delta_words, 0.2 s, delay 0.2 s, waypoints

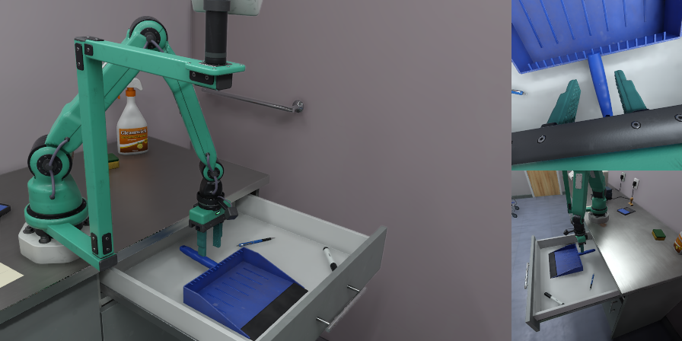R -84 664 1096, 0 100 0, -58 0 -81, 48. Camera 758, 2 38 93, 100 -5 0

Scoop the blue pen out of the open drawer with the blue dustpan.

R right 1 down 49 near 2 ccw 1
